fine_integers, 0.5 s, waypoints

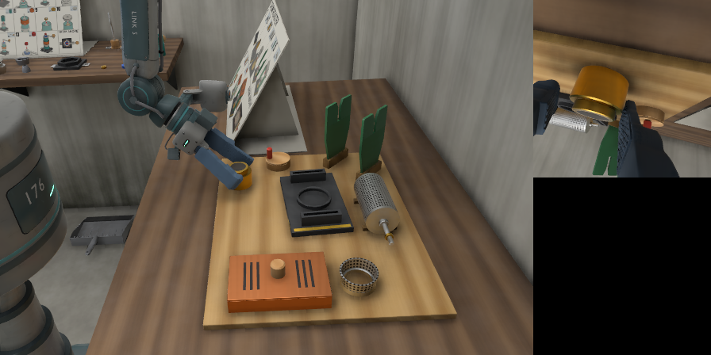R 530 133 884, 78 -14 -61, 17 99 0, 68. Base. Camera 569 -651 1362, 1 84 -55, 100 -3 -4
52976,13337,88434,1901,22258,-967,6800,0,0,0

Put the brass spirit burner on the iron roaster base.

52970,13233,88890,1914,22276,-967,4200,-1,2,-1
